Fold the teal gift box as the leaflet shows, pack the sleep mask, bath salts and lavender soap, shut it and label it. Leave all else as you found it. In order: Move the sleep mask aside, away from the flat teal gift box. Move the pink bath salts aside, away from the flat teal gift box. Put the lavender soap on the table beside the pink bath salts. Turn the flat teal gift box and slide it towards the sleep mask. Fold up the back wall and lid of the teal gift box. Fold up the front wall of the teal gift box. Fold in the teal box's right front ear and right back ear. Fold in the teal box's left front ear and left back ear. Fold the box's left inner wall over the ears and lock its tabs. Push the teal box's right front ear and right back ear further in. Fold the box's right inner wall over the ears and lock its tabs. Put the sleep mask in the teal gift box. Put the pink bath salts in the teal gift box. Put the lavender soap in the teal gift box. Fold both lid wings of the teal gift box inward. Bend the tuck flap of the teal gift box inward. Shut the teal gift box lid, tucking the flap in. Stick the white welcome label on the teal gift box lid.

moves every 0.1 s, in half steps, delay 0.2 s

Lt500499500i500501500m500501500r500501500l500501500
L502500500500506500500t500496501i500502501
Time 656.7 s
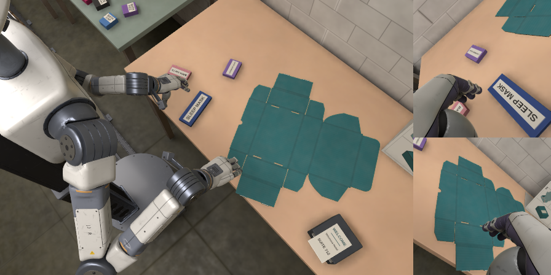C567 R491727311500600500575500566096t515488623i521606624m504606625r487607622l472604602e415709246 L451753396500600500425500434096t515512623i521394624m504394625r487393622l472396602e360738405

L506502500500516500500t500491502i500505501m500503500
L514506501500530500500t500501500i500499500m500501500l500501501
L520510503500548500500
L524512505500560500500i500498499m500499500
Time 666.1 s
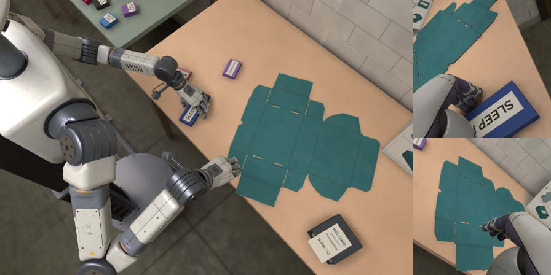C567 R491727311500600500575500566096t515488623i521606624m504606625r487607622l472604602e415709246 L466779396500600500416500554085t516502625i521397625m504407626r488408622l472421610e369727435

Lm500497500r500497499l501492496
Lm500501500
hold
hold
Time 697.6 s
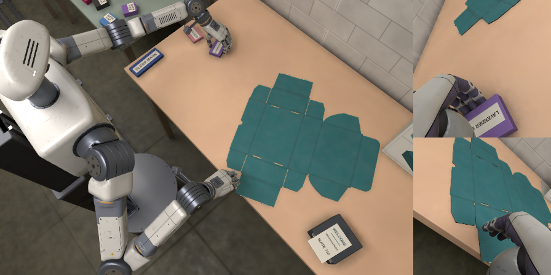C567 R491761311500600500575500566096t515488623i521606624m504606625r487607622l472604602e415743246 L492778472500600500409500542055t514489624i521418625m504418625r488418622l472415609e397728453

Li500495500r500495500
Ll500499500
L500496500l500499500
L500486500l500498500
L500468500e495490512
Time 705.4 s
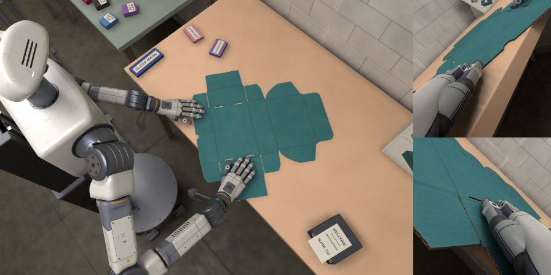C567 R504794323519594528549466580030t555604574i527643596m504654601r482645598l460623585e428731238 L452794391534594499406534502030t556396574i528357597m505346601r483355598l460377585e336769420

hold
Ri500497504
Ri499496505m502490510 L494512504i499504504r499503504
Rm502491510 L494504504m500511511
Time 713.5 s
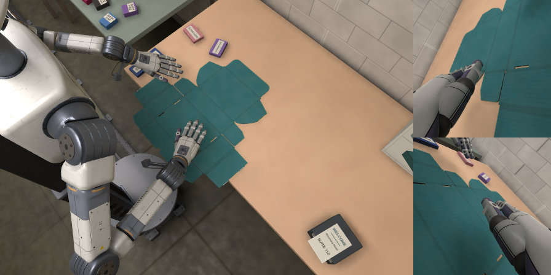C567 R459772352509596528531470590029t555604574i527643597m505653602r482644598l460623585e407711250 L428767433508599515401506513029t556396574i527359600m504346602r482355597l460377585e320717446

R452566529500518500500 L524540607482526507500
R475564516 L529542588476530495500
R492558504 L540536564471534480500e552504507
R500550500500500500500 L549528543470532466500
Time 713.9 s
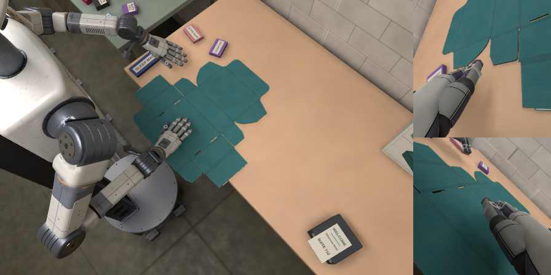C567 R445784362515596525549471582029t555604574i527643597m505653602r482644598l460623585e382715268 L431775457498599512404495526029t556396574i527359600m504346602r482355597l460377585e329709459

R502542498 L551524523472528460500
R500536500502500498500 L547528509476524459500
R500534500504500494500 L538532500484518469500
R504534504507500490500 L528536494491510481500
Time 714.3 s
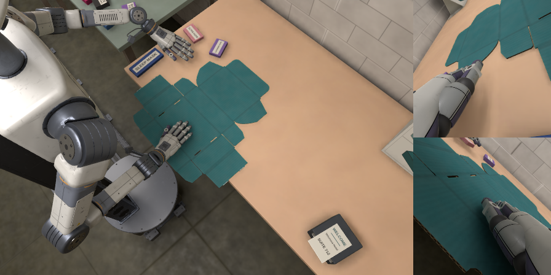C567 R444793363516595526550470581031t555604574i527644596m505655600r482645597l460623585e384718270 L440781466517598491413519545029t556396574i527359600m504346602r482355597l460377585e341712457

R508532506509500485500i500498503l500499501 L516530495
R510532507511500483500t503499501m500496505r501496505l500499501
R513532509513500479500i500496505m499496505
R515532511515500479500t501499502m499495506r500495505 L500502502
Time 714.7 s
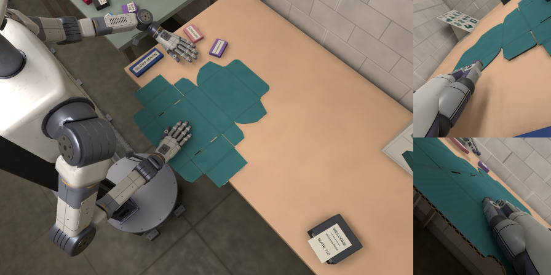C567 R445797364525591535547458578032t555604573i527646593m505656598r482647595l460623584e389719268 L447786465531593481421536549029t556396574i527359600m504346602r482355597l460377585e351718451

R517530511513500481500t500499503i500495506m500495507r500495505e541524514 L504502500500502500500
R515528509509500483500i500495506m500494507r501495505l500500501 L510502495
R514524507505500488500i500494506m500495506r501496505 L521500487500506500500
R510522505500500494500t500498503i500494507m500496505r501496505 L538500472500510502500
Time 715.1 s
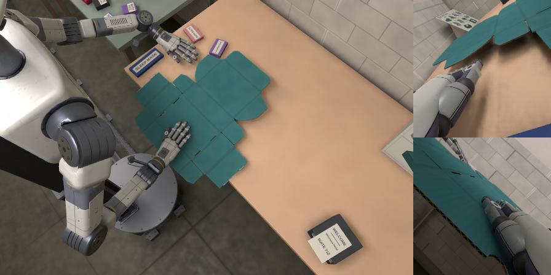C567 R447799366538579547538440570031t556605573i527646594m504656599r482646596l460623585e397723268 L446787465531593481421536550029t556396574i527359600m504346602r482355597l460377585e351718451

R508520504m500495506r501495506 L556500457500514502500
R506518502492502502500m500496505 L569500446500516500500
R506518502t499499503i500494507m500495506 L577498439500518500500
Rm500495505 L578498437500520500500
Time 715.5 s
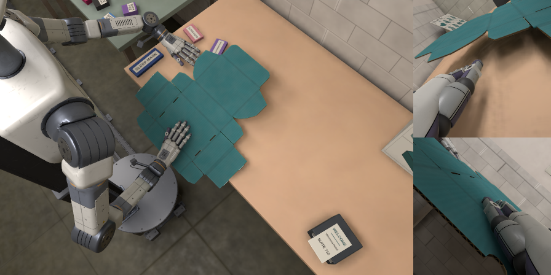C567 R449800367544572553533432565030t555604574i527645595m504655600r482645597l460623585e401725270 L453787460529593479424536554029t556396574i527359600m504346602r482355597l460377585e358718450

Rt500498503m500494506 L573492442500520502500
L561480448496522504500
R504516500486500509500i500495506m500494506 L542464457493522510500m500503503e560470502
R500514496481500515500i500494507m500493506 L518444461489524517500m501500500
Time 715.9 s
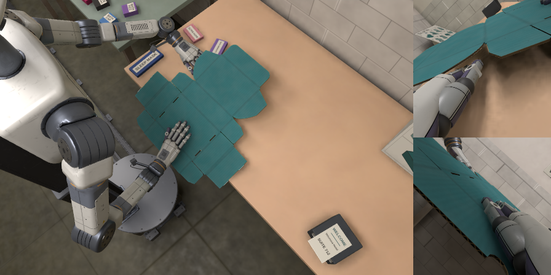C567 R449800367545572553533431565030t555604574i527644596m504654601r482645597l460623586e401725270 L467786447527593476432536564029t556396574i527359600m504346602r482355597l460377585e374717446

R498510492475502521500t499499502i500493507 L492432462486526527500
R493506490469502526500 L469430456482526537500t499499500
R491504488466502532500t500501500m500490511r501494507 L453438449481522545500m500499498
R491506490464500534500t501501498m500488513r501492509 L443454445483516549500t501499498m500499498
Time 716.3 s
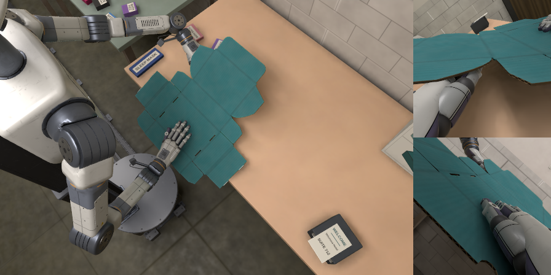C567 R448799367541576550536436568032t555603576i527645595m504655599r482646596l460623585e400724268 L470776439512593467439534572029t555397575i527359600m505347603r482355597l460377585e383712448

R493508490464500536500i500492508 L435472446485510551500t504500498m500500499
R494508492466498534500m500487514r501491510 L433488446487504549500t505500498m500501501
R493510490470498530500i500492508m500487514r501491510 L433504450491500545500e468510508
R493510490473500524500r501492509 L437516452494498538500
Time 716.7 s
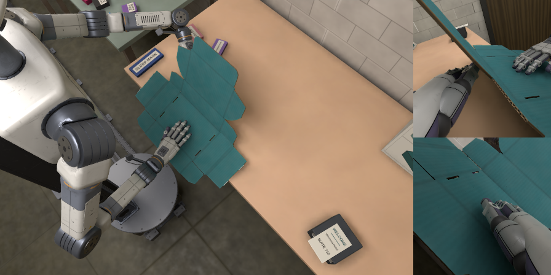C567 R445796364528588538545453576031t555604575i527644596m505656598r483647595l460623586e390719267 L457766426475586456438521576027t550394575i527358600m505346601r482355597l460377585e380710451

R493512488479500519500i499492508 L446528459500496530500t506502499
Ri499493508r501493507 L456538467503494520500t505502500
Rm499490511r501494506 L469542478509494510500t504502501i500498498
Ri499492508 L479540483512494501500t500501501i499499499
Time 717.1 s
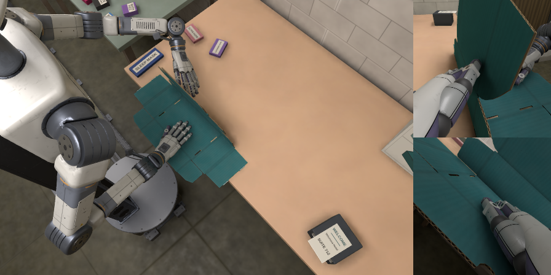C567 R444794363519593530549464579029t556604574i527643597m505654601r483645598l460623586e386718269 L444768417457576452433508574028t556395573i527357598m505347602r482355597l460377585e373713451

Ri499493508r500493507 L487534489514498493500t497500501
L494526492513502489500i498501501
L498520496513506487500i498501501m499500500
Ri499494506 L498516498513506489500i497502501
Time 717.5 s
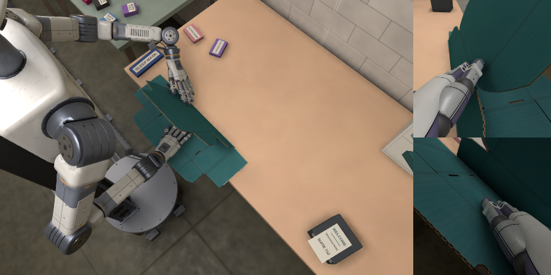C567 R444794363519593530549464580030t556604574i527643597m505654601r483645598l460623586e386718269 L440774414458579455431504572031t557397574i528354594m505347602r482355597l460377585e369715451

Ri499493507 L500514500512504493500i497501501
Ri499494506 L502510502508502498500i497501500
Ri499493507m499489511 L502508504i497501500
Rr501494506 Li497501500m498501501
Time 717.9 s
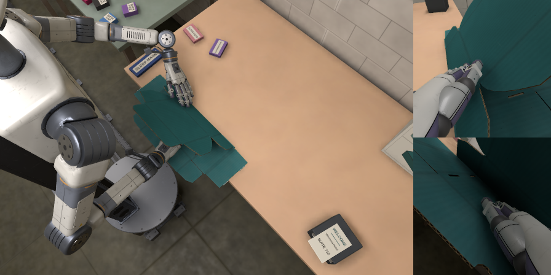C567 R444794363519593530549464580030t556604574i527643597m504654601r482645598l460623586e386718269 L439777413463585462433504574030t555396574i528356596m505346601r482355597l460377585e366716451

Li497500498
Ri499493507 Li497500498
Rr500494506 Li497499496
Rm499488511 Lm498501502
L504504504i499498495
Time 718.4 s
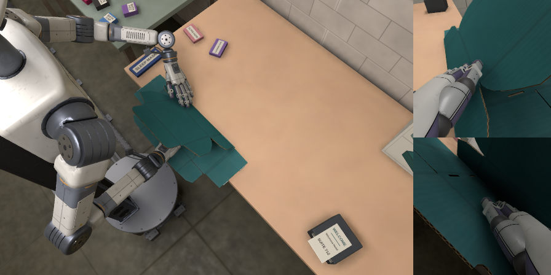C567 R444794363519593530549464580030t556604574i527643597m504654601r483644598l460623586e386718269 L439777413464585462434505575031t555396574i527355596m505346601r482355597l460377585e365716451

L506502504i501501500m497503503
L510496507i502504505m497503504
Rm499488512r501495506 L515494509500500504500i501504507
L517490513i501501503m497502503
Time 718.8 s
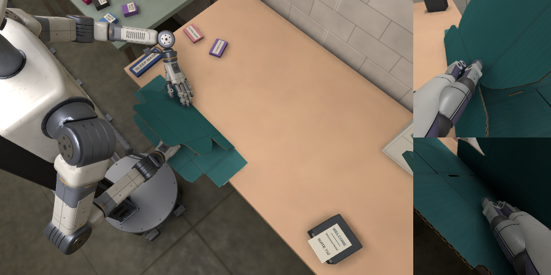C567 R444794363519593530549464580029t556604574i527643597m504653601r482644598l460623586e386718269 L439777414464585463433504575031t555396574i525355592m505345600r482355597l460377585e365716451

L517490515502500504500i501501502m499502502
Rr500495505 L519492519504502502500i500501502m501500499
L521494521506504498500m502499498
L523496523508506494500
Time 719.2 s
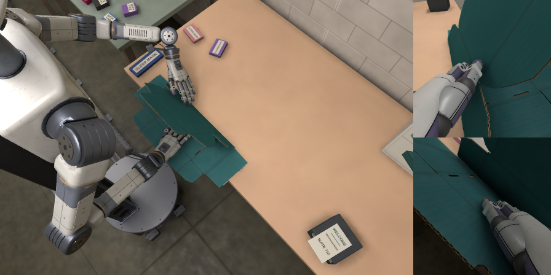C567 R444794363519593530549464580029t556604574i527643597m504654601r482645598l460623586e386718269 L442775416462585463433503574029t555396574i527356595m502348604r482355597l460377585e368715452

L523496525510506493500t498499500
L524498527510506491500t498499501
Rm500487513 L524500529511506489500t500500501i500500499
Rr501495505 L522504533513506487500
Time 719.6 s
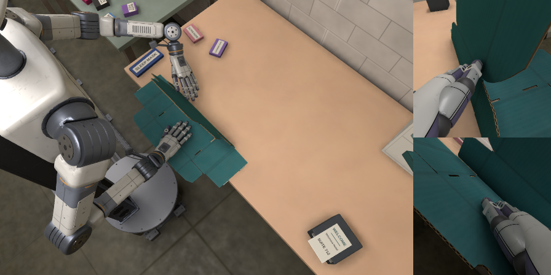C567 R444794363519593530549465580030t556604574i527643597m504654601r482645598l460623586e386718269 L446774421464588468436502577029t554396574i527357598m504347602r482355597l460377585e372713452

Ri500494506 L522506535515506485500t502501500
L520510537515506483500t502501500e503486512
Rm499487513 L518510537515506483500
L512510537515504485500
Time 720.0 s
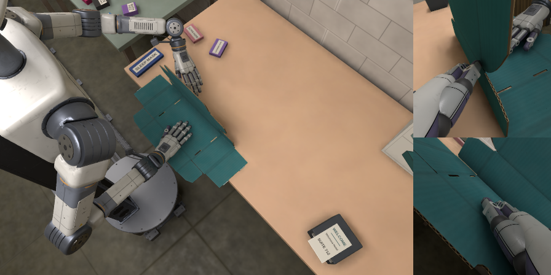C567 R444794363519593530549465580030t556604574i527643597m505654601r483645598l460623586e386718269 L450774428471593477439501579029t554396574i527357597m504347602r482355597l460377585e374711453

Ri499494507 L508510538515502485500
L500512538515500485500
Rr500496505 L490514539515498485500t500500501
L471516546517494485500
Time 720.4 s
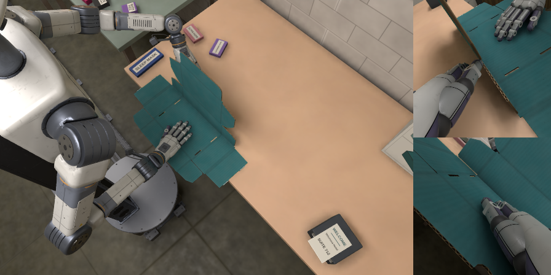C567 R444794363519593530549465580030t556604574i527643597m505654601r483645597l460623586e386718269 L453776435481597487441499581029t555396573i527357597m504347602r482355597l460377585e373709455

Ri499494506 L451516551519490485500t501502503
R496522494 L428514544519486487500
L415508527517484489500t504504506
Rr499496504 L414502497514488493500t507506506
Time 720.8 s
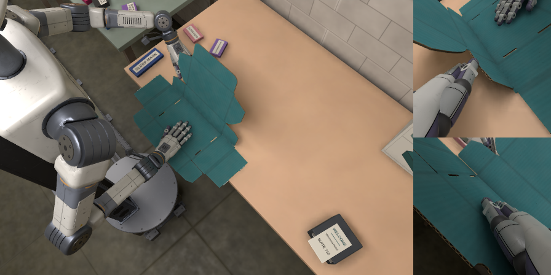C567 R444794363519593530549464580030t556604574i527644597m505654601r483645597l460623586e386718269 L448777444492600497436498577025t551392570i527357597m504347602r482355597l460377585e363709459

Rm499486513 L426490466512490497500t507505504
L441484445508490502500t503502502
Rr501495505 L450484437504486504500t501499499i500501501
Rm500486514 L460486432502484504500t498498498
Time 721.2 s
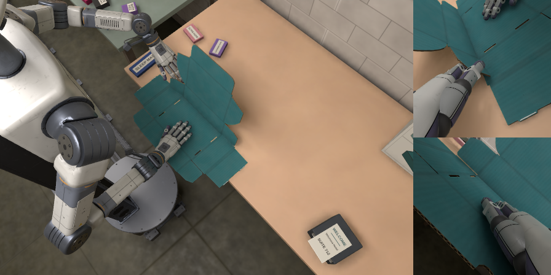C567 R444794363519593530549464580030t556604574i526643597m504654601r482645597l460623586e386718269 L432776443496600505429494570031t557398576i526357597m504347602r482355597l460377585e343707462

Rm499485514 L468490428500480502500i502500501
Ri499494507 L484494431500480502500i503500501
L494498434500480500500i503499499
Rm500485514 L509500441500482500500
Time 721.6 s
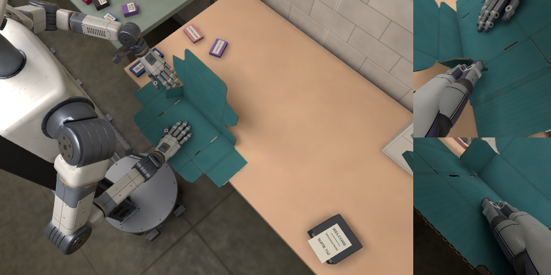C567 R444794363519593530549465580030t556604574i526643597m504654601r482645597l460623586e386718269 L425773429494600506421492561029t556396575i525358599m504347602r482355597l460377585e333707461

Ri500495505r501496505 L515504447500484500500i500498498
L516504459500488500500i499499499m502499499
L511504475
Ri500494506 L500504496m502498498
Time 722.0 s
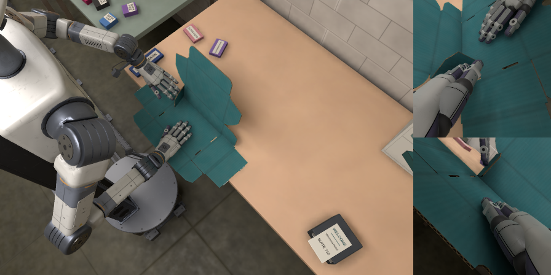C567 R444794363519593530549465580030t556604574i526643597m504654601r482645598l460623586e386718269 L426773418493600505414491550029t556396575i528356597m503348603r482355597l460377585e332712456

Rr500496504 L491504511500504500500
L481502519500506500500
L479502525500508502500
L478502527500508502500
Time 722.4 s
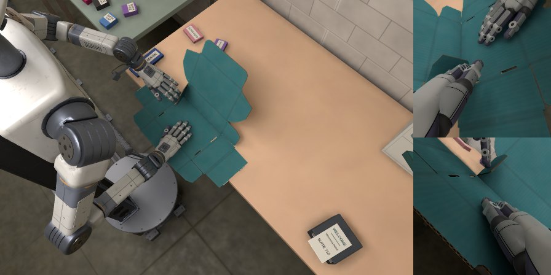C567 R444794363519593530549464580029t556604574i527643597m504654602r482645598l460623586e386718269 L425774417493600505414492550030t556396575i527357597m505346601r482355597l460377585e332713455

L478502531500508502500
L478502533498508500500m499500501
Rr501496504 L478502535500508500500
L480496529500506502500m499501501
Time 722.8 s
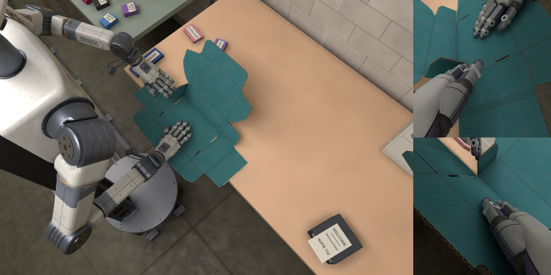C567 R444794363519593530549464580029t556604574i527643597m504654602r482645598l460623586e386718269 L420774423493600505417491554030t556396575i527357597m505346601r482355597l460377585e329709458

Rm500484514 L485486517502502504500
L498462492504494508500
L510440465507486512500
Rm500484515 L519420443507480514500
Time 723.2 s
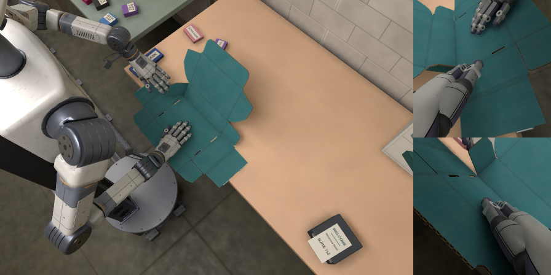C567 R444794363519593530549464579029t556604574i527643597m504653601r482645597l460623586e386718269 L416772427492599506418490557029t556396575i527357597m504347602r482355597l460377585e325705460

L522416435509478516500e562524496
L519430445509482514500
Rm499484515 L514452461507486510500
Ri499495506 L507476480
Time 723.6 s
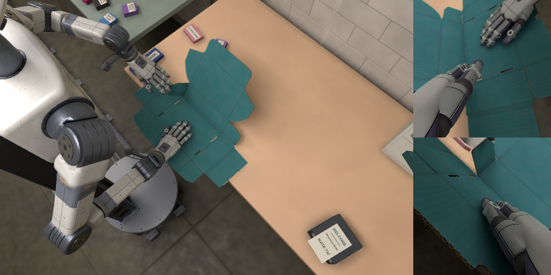C567 R444794363519593530549465579029t556604574i527643597m505654602r483645597l460623586e386718269 L419757417482598510413480545029t556396575i527357597m504347602r482355597l460377585e332707460

hold
Rr500497504
Ri499495505
hold
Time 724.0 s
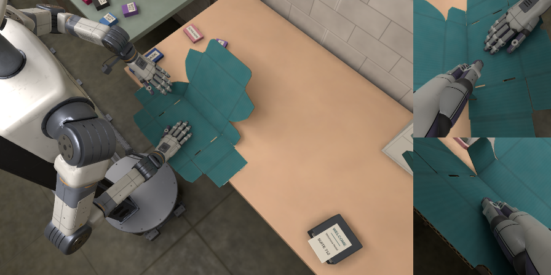C567 R444794363519593530549465580030t556604574i527644597m504654601r482645597l460623586e386718269 L420752413479597511412476541029t556396575i527357597m504347602r482355597l460377585e339710459

hold
Rm500483516
L504502502
Rr500497503
hold
L504500500
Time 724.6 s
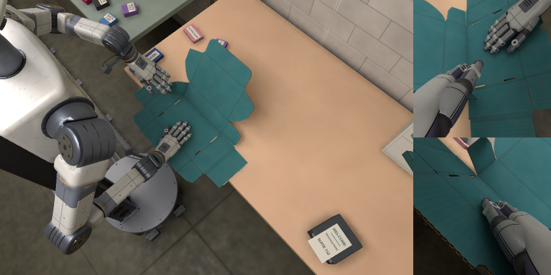C567 R444794363519593530549464580030t556604574i527643597m504654601r482645597l460623586e386718269 L420753413479597511412476541029t556396575i527357597m504347602r482355597l460377585e339710459

Rr500497504
Ri500495506
Rm500482516 Lt502501501i500501502
Rr501495505 Lt517516510i498508509m500505505r501502502
Rr501494506 Lt521544528i497517516m500515513r502509509l501503503
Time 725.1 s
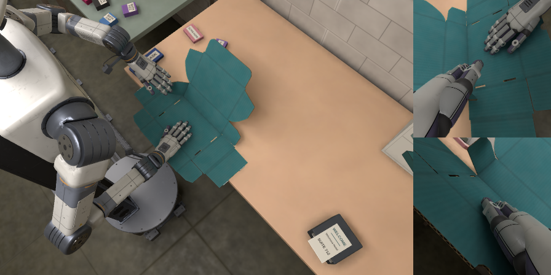C567 R444794363519593530549465580030t556604574i527644597m504654601r482645597l460623586e386718269 L420753413479597511412476541029t556396575i527357597m504347602r482355597l460377585e339710459

Ri500494505r501495504 Lt502573543i495531523m500529519r503516514l505507508
Rr500497503 Lt461588540i496524516m500539517r504529519l509513513
Ri500495504 Lt442574521i498519510m500530509r504529515l509514513
Ri499495505 Lt454543504i499509504r502519508l506508507
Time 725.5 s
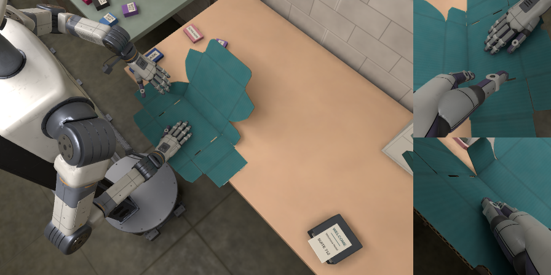C567 R444794363519593530549464579029t556604574i527643597m504653602r483644598l460623586e386718269 L420753413479597511412476541062t572453611i523380618m504370620r484368610l464382591e339710459

Ri499494506r500497503 Lt478519497r501508503l503505504
Rm499483516 Lt492507498l501503502
R498518492
R498510492 Ll501501501
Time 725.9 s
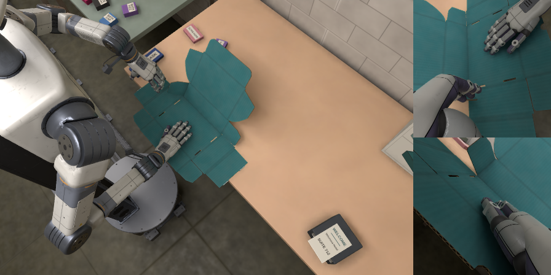C567 R444794363519593530549464579029t556604574i527643597m504653602r482645598l460623586e386718269 L420753413479597511412476541096t519510624i521394624m504393625r487392621l471393600e339710459

R498492494i500494507 Lt499500500
R498470494m499484514
R498454492490498507500m500484513r500501500
R497444490i500503497m500487510r500503498
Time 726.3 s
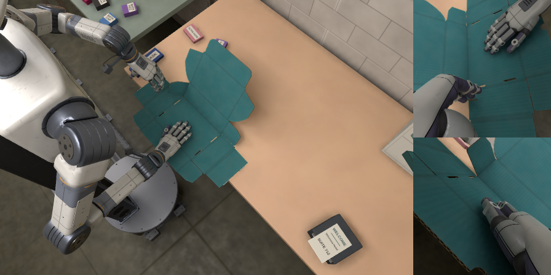C567 R444793363518594529549466580027t556604574i526640600m504651605r482643599l460623586e384717269 L420753413479597511412476541096t516512623i521394624m504393625r488393622l472395602e339710459

R501448480496490502500i500506494m500497502r500502498
R506462458498474502500m500510492r500501498
R508480437500462502500i500503497m501513489r500500499 L502500496500496502500
R510490427500456500500m501511490r500499500 L509498489500492504500
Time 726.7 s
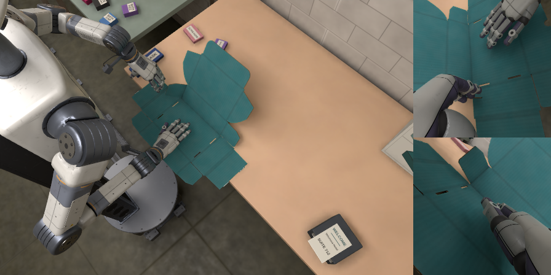C567 R444783361515595526548470583019t555604574i527641600m504636618r482645598l460623586e381714267 L420753413479597511412476541096t515513623i521394624m504393625r488393622l472396602e339710459

R510496427500456500500m500508492r500499500 L513496483500488506500
R506496430500456500500r500503495 L513496483500484506500
R492502428500456502500m500503497 L520492471499472512500
R478506425500454502500 L531486454499460518500
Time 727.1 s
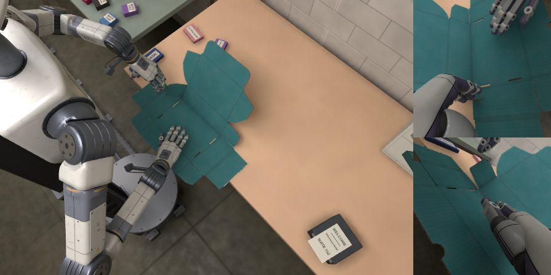C567 R445780348508595529523470593028t556604574i527644597m505650605r483640604l460623586e412704243 L421752412476597510411474537096t515513623i521394624m504393625r488393622l472396602e342711458

R459512422500454500500 L545480439499448524500
R435520422500456500500 L554478427500436528500
R412530431500458500500 L557476418500430530500e636520432
R409540445500464502500 L557480415500430532500e639492446
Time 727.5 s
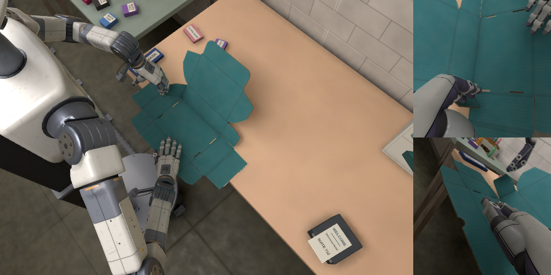C567 R439781332498595530491470595030t556604574i527644597m504653602r483642602l460623586e456683239 L428749402462592499408462509096t515513623i521394624m504393625r488393622l472396602e361720448

R424554462502472502500 L557496420500440530500e626472463
R451570483502482502500 L560526426498454528500e606464468
R474580502 L562556434495470524500e591462473
R493574512 L561578440493486520500e579460473
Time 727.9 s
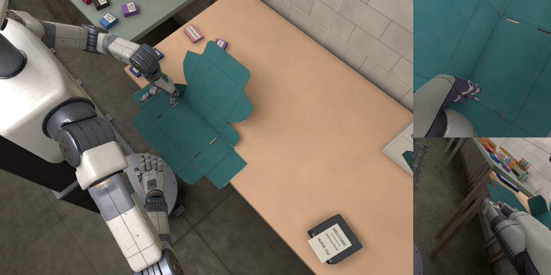C567 R423790322491595530470469590030t556604574i527644597m504653602r483642602l460623586e460688243 L439746385448583479422444472096t515513623i521394624m504393625r488393622l472396602e386717439

R507556520 L555586451493496516500e562476464
R524530529 L542580463493500510500e544486465
R538510538 L527568474494500506500e529490474
R547496541 L513552489e513496487
